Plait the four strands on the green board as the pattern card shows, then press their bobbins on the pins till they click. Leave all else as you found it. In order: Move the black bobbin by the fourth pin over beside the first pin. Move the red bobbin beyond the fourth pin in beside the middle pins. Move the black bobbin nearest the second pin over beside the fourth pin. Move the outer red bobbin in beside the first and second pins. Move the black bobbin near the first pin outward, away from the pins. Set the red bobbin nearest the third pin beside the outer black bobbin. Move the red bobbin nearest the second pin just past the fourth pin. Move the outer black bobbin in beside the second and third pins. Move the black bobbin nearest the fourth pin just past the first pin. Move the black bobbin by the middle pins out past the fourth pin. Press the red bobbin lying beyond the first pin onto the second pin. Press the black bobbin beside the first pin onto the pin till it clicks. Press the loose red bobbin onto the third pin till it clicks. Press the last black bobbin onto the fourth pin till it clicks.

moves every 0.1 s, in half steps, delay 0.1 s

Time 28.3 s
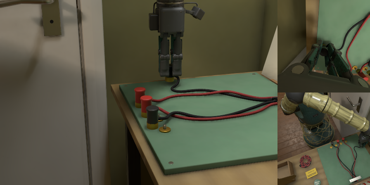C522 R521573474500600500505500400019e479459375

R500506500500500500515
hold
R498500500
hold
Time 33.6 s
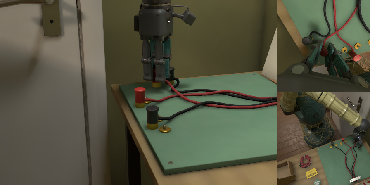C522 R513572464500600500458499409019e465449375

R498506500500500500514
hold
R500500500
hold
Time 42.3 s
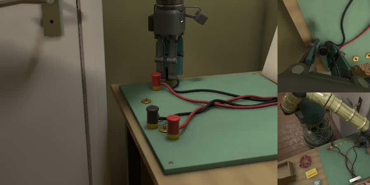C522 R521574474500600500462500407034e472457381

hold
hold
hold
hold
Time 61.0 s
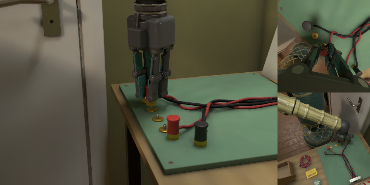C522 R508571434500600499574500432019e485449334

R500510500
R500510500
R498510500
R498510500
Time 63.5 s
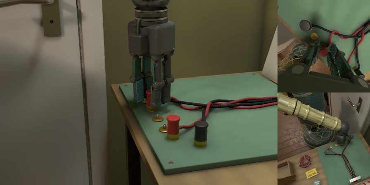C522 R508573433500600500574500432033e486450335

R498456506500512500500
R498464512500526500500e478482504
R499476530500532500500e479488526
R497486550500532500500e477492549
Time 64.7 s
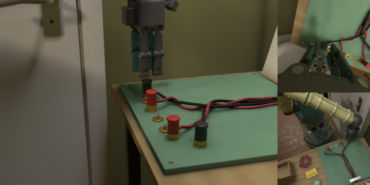C522 R507565453500600500534500406033e474445354

R500520500
R500538500
R500542500
R500530500
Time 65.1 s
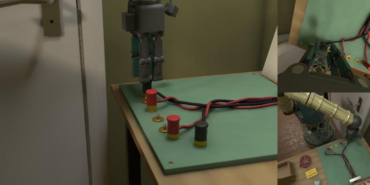C522 R507569453500600500534500406033e475447356

R500518498500500500500
R500510500
hold
R498500500
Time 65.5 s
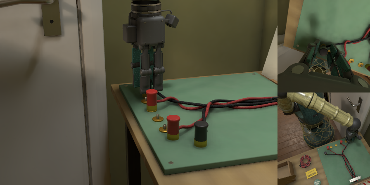C522 R507574453500600500534500406033e476448358

R498500500500500500475
R500500500
hold
hold
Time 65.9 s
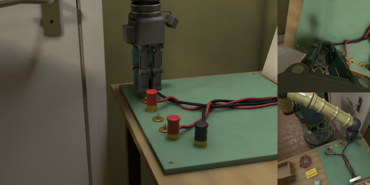C522 R507574453500600500534500406022e476448358

hold
hold
R498486500
R498474498
R500470490500504500500
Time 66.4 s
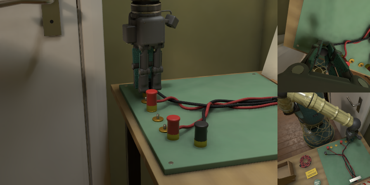C522 R507574453500600500534500406019e476448357

R500474484500510500500
R500484480500512500500e492488480
R498496478500512500500
R497506474500512500500
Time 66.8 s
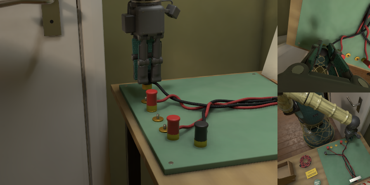C522 R506568450500600500529500404019e474445354

R497510474500510500500
R498508484
R500502494498502500500
R500500500
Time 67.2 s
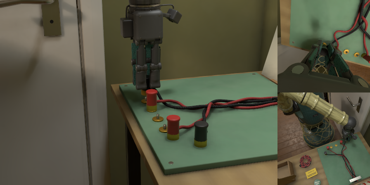C522 R506569445500600500522500403019e472443351

hold
hold
R500504502
R498508502
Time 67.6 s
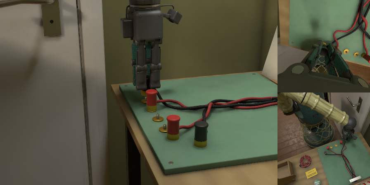C522 R506569445500600499522499402019e472443352

R498510502
R500510500
R500510500
R500510500
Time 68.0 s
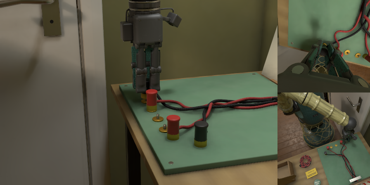C522 R506571445500600499522499402019e472444353

R500510500
R500510500
R500512500
R500516500
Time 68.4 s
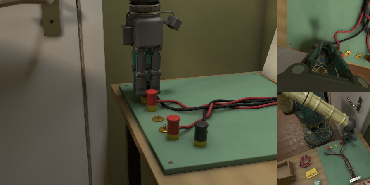C522 R506573445500600500522500402019e473444354

R500520500
R502500502
R500500500
hold
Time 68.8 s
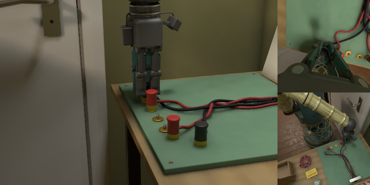C522 R506573445500600500522500402019e472444354

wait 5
R500496500
hold
hold
R500498500
R500500500500500500514
hold
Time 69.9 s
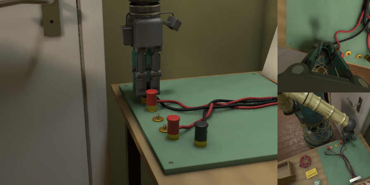C522 R506573445500600500522500402019e472444354

hold
hold
R498498500
R498480500
R500460500
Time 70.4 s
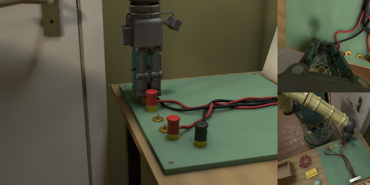C522 R506573445500600500522500402033e472444354

R500458498502506500500
R502468488500512500500
R511480460500514500500e493486464
R518486432500512500500
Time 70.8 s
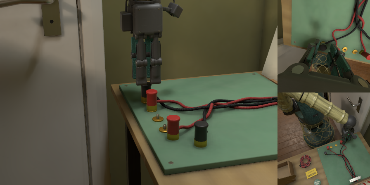C522 R506565444500600500517500402033e469441350

R522492415500512500500
R520496418500514500500
R520500420500514500500e495488442
R522500417500514500500e497490440
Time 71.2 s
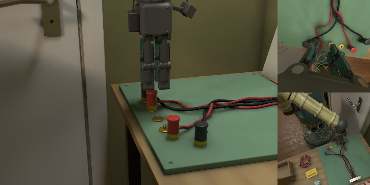C522 R510563427500600500508500400033e467437338

R522502415498514502500e495492444
R520502422498514500500e491492448
R516504434498512500500
R513506448498512500500
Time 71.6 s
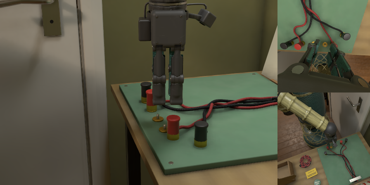C522 R514564411500600500498500400033e466435325

R507504474
hold
R498500500
R500500500500500500500
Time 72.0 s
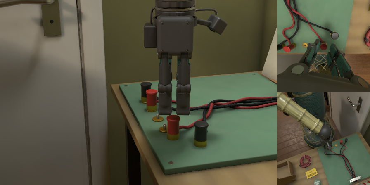C522 R517565402500600500492500400033e465435321

R500502500
R500520500
R498538500
R500540500
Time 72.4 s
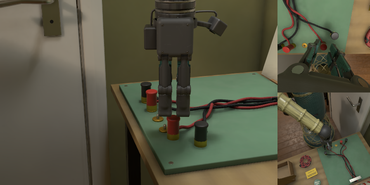C522 R517565402500600500492500400033e466435322

R500532500
R500520500
R500510500
hold
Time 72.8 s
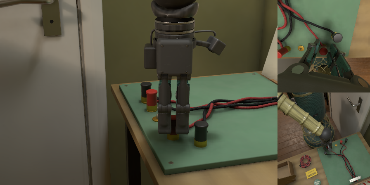C522 R517574402500600500492500400033e468436325

R498500500
R500500502500500500475
hold
R500500500
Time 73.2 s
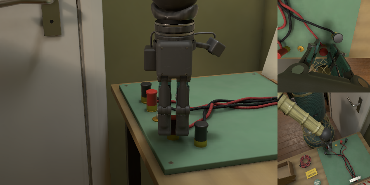C522 R517574402500600500492500400033e469437326

hold
hold
hold
hold
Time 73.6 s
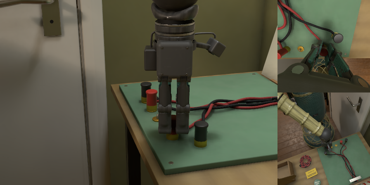C522 R517574402500600500492500400019e469437326

hold
R500486500
R498474502e492494484
R494470512500494500500e494496486
R493474524500488500500e498498498
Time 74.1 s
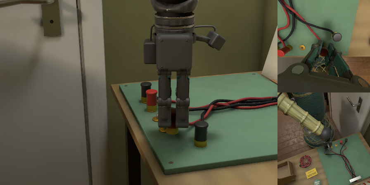C522 R517571402500600500492500400019e468436324

R489482540500486500500e502502514
R485490552500486500500e507504528
R483500556500486500500e509508536
R483506556500486500500e511510536
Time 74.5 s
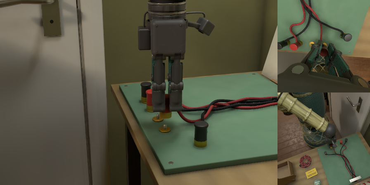C522 R514567412500600500503500400019e468436327

R485512548500486500500
R489512536502486500500
R494506520
hold
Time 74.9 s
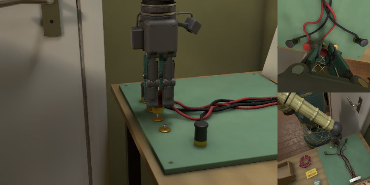C522 R511570421500600500513500401019e470438334

R498500500500500500500
hold
hold
R500504500
